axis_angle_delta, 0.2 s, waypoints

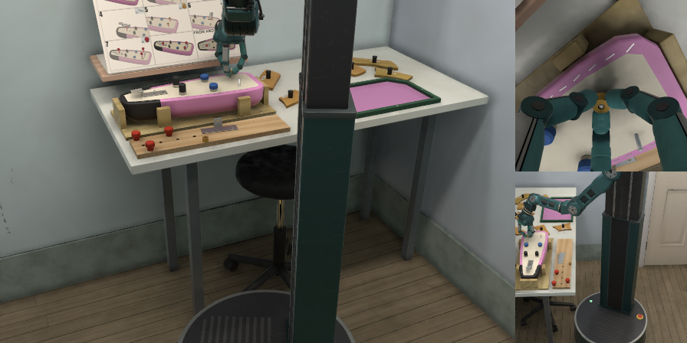R 129 -523 909, 0 0 -100, -75 66 0, 10, tips 0 -13 152, 12 7 151, -11 6 152. Base. Camera 8 1238 1549, 2 -87 -49, -100 -2 1

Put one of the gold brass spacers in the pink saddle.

position: 0.0 0.0 -0.9; rotation: -0.97 0.13 -0.18 0.1; gripper: 1.2; thumb: 0.0 2.1 -1.2; index: -2.5 -1.4 -1.8; middle: 2.7 -1.7 -2.1
base: 0.0 0.0 0.0
